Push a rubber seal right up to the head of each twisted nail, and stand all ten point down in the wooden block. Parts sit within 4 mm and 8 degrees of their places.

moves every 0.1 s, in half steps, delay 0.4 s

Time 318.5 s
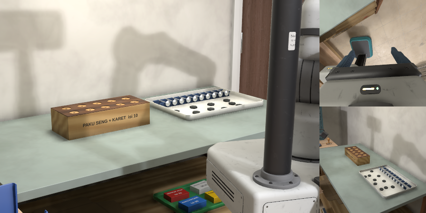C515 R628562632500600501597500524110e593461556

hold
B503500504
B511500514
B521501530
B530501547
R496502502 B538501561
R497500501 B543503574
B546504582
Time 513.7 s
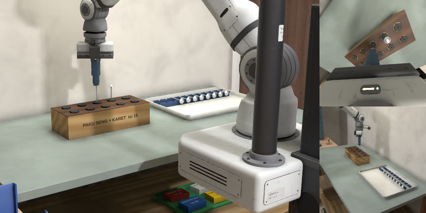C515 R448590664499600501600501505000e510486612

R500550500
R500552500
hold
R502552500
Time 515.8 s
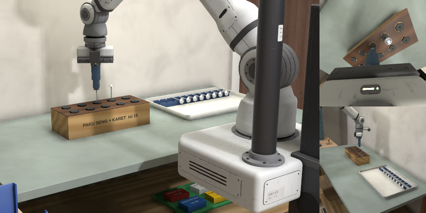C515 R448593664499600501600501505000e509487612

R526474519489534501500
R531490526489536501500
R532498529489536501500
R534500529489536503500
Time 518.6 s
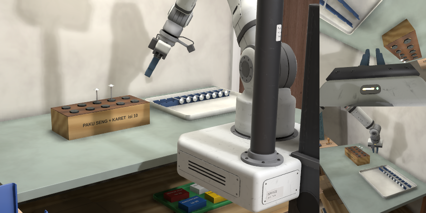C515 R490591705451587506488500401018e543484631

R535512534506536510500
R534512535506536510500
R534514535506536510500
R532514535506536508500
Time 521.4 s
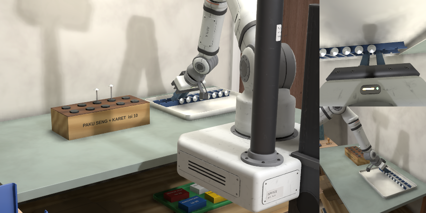C515 R515619730461571558417500444018e547499646

hold
hold
hold
R500486500
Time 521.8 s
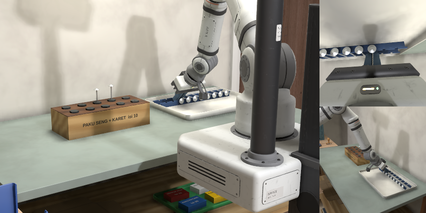C515 R515619730461571559417500445002e547499646

R500472500498496500500
R499464498495488495500
R499466496492478492500
R499468496488474489500
R499468496488474489500
R500468494488474489500
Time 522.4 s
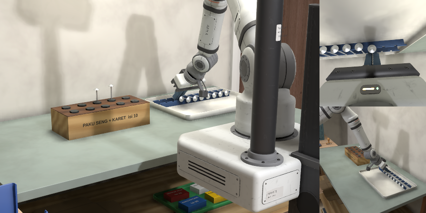C515 R515616730460572557418500443002e548496644

R500466492487470486500
R502464492487468484500
R504462493487468484500
R502462492487468484500
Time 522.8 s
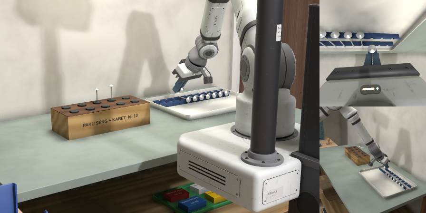C515 R514608729457579544430501429002e550493642

R501462494490468483500
R501462494492468482500
R500462492495470480500
R497462487494470482500
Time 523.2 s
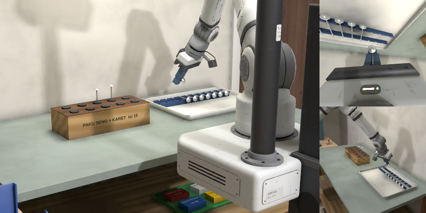C515 R514600728458587526449500414002e551491640

R494462484494468482500
R492466483494468482500
R489470479497468481500
R485474476499468481500
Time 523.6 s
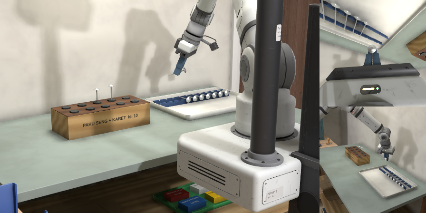C515 R514592726466593512470501405002e549491639

R482478473501468482500
R480482472501470482500
R478488472501470482500
R477492469502468482500
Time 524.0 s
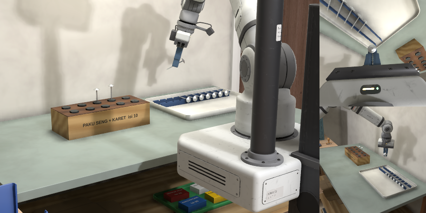C515 R512585722478597502493501400002e545489638

R477498469503468480500
R477498469503468480500
R476498471504470483500
R478498472508470484500
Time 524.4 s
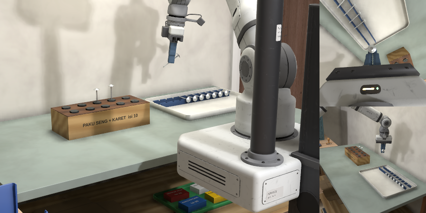C515 R508582716491600499517501401002e540487634

R478498472510468484500
R476500473510468484500
R474500473510470484500
R476498473510468484500
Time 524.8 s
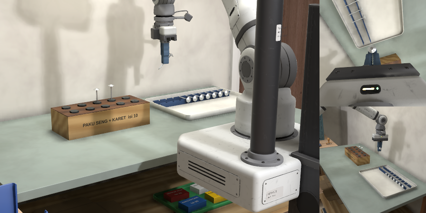C515 R503582710505600502540500408002e534485629

R476498473510468484500
R473498475512470486500
R473498475513470489500
R473498475515468489500
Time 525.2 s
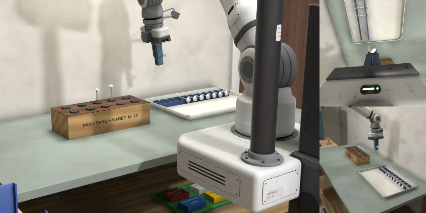C515 R497582704516598513560501420002e529482623

R473496475517468490500
R471498474517468490500
R471498476515468489500
R471498476515470489500
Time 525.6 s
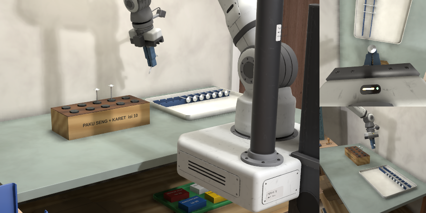C515 R492581698521594526577501437002e526479616

R471496476516470494500
R471496474517468496500
R471496474519468497500
R467496475519470497500
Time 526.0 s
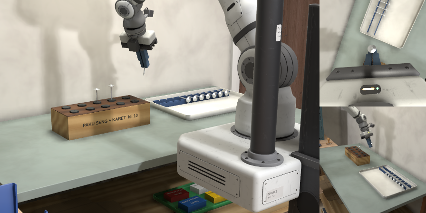C515 R485581693520588542590500457002e524476609

R467498475519470499500
R467498475519468499500
R469504474517470498500
R475520477513476497500
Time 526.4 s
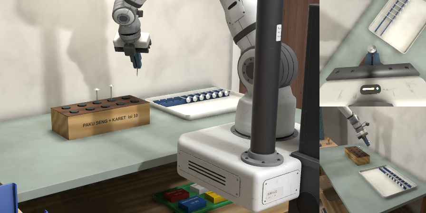C515 R479580688511581558598501479002e524473603

R483548485508486500500
R493566494
R496560499500500500500
R498540500
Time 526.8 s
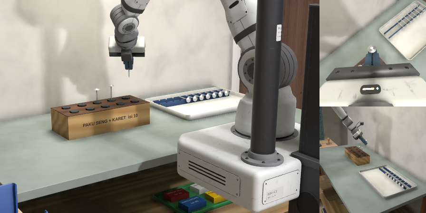C515 R472581682498572569600501501002e523472600

R500518498
hold
hold
hold
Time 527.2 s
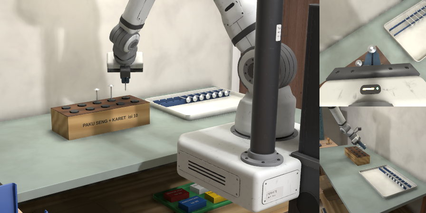C515 R470593681496571571600500505002e516478604

hold
hold
R502498500
hold
R500498500
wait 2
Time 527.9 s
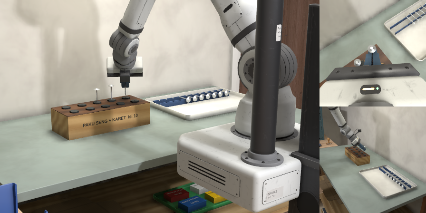C515 R470594681496571571600501505002e516478604

R501502502
R501506502500500498500
R500512502
R500514500
R500512500
R500512500
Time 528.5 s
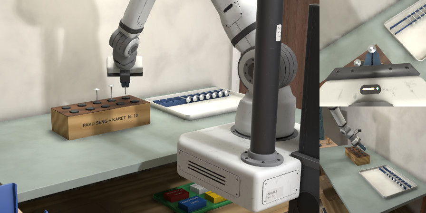C515 R471594681496571571600500505002e516478605

R500514500
R500514500498500500500
R500516502
hold
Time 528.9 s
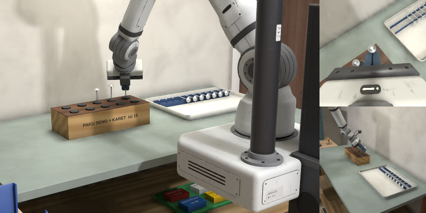C515 R470597681497570571600500505002e514480606

hold
hold
hold
hold
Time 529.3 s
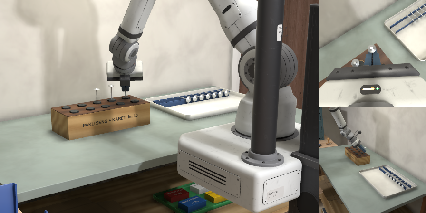C515 R470598681497570571600500505002e513480606

hold
hold
hold
R500510500
R500504498498500500500
R500500498
R500498498
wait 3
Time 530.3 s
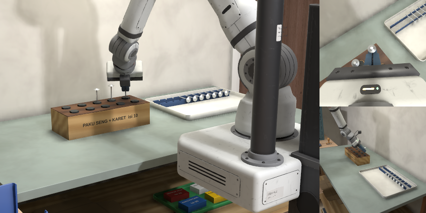C515 R470597681497570571600500505002e514480606

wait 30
R505500503
R509500506
R507500504
hold
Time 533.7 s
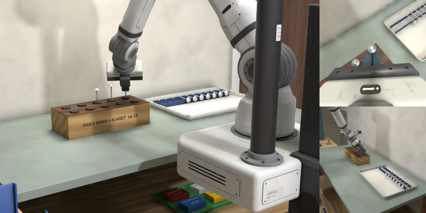C515 R471597681497571571600499505002e514480606

R505498503
R505496503
R505494503502500499500
R503496503
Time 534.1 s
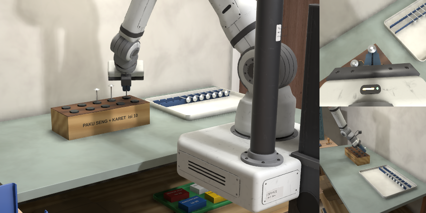C515 R471597681496571570600500505002e515479606

R498500500
R495502497
R495500497
R495498497
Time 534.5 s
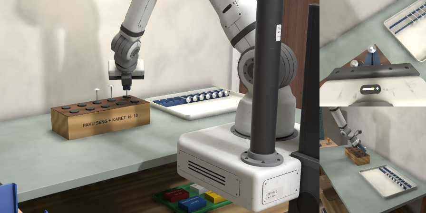C515 R472597681496570571600500505002e515479606

hold
hold
hold
R500488500
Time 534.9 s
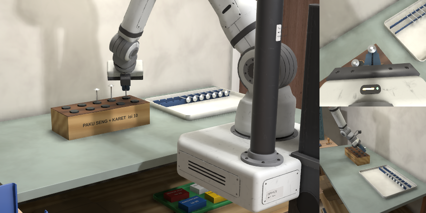C515 R471597681497570571600499505002e514479605

R503478497
R512476484
R522480470
R532488456
R535498449
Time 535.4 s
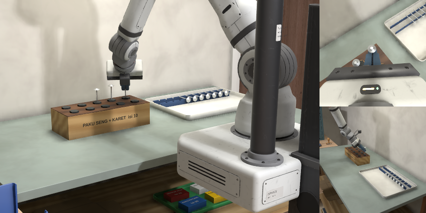C515 R470595681497570571600500505002e515478604

R526508463
R513516483
R503514495
hold
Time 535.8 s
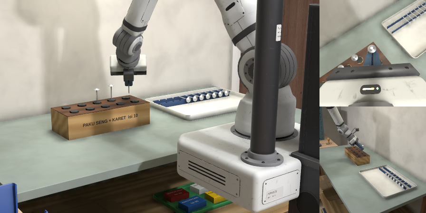C515 R476592674496570571600500505002e520473599

hold
hold
R501502502500500502500
R503504503499500504500
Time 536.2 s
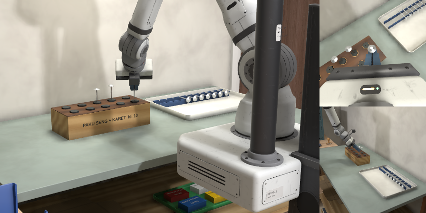C515 R478594670497570571600500505002e519474599

R502508500
R500512500
R498514500
R500514500
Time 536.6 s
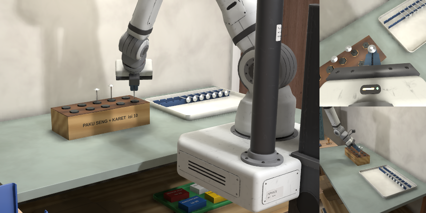C515 R478595670496570571600501505002e519474599

R500512500498500500500
R501514502
R501514502496500499500
hold
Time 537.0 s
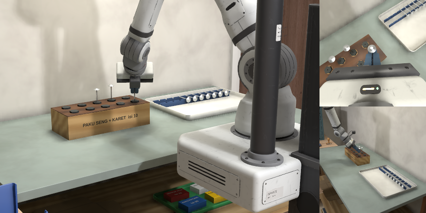C515 R478597670496571571600501505002e518475601

hold
hold
hold
hold
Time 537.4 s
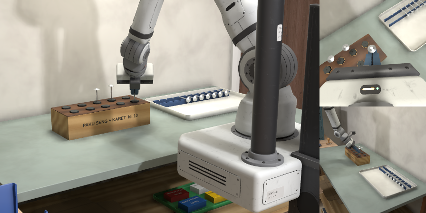C515 R478598670495571571600501505002e518475601

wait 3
R500508502498500500500
R500504500500500500500
R500500500
R500498500
hold
hold
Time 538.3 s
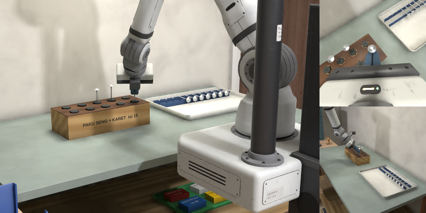C515 R478598670495570571600501505002e518475601

hold
hold
hold
hold
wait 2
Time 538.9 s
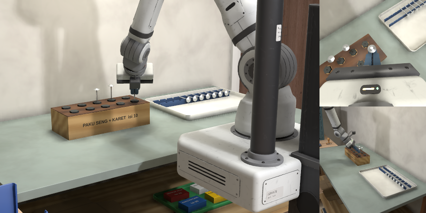C515 R478597670495571571600501505002e518475600

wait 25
R497500497
R491500494
R493500494
hold
R497498497
R497496497
hold
R499498498
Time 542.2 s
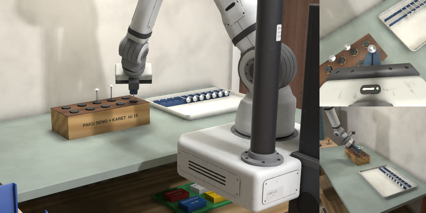C515 R478597669496570571600501505002e517475600

R502500500
R505500503
R505500503
R505500503
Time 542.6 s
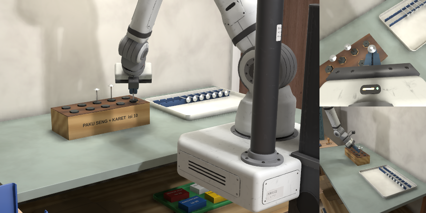C515 R477597669496570571600501505002e517475600

hold
hold
hold
R500496500
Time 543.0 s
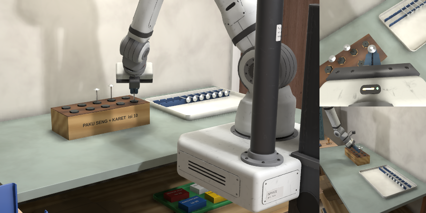C515 R478597670495571571600501505002e518475600

R500488500
R499478498
R486476488
R472478481
R456488470
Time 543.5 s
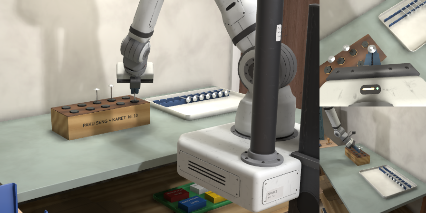C515 R478596670495571571600501505002e519474600

R449498465500500498500
R461510474
R481516487
R495512497
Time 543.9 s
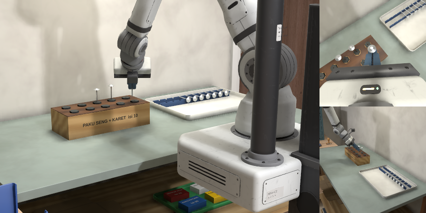C515 R474592667495571571600501505002e519473596

hold
R500500500
hold
hold
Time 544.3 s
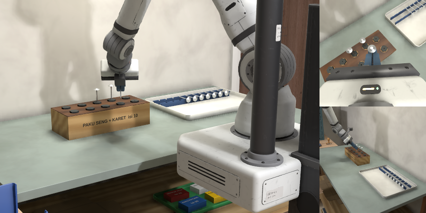C515 R467594662496571571600500505002e514475595

hold
R500502500
R500506500501500502500
R500510500
R500512498500500500500
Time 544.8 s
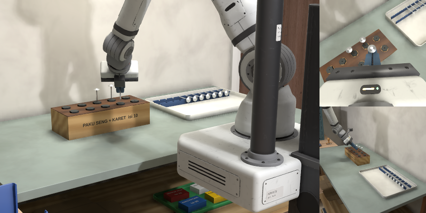C515 R467594662496571571600501505002e514475595

R500514498
R500514500
R500512502498500500500
R500514502
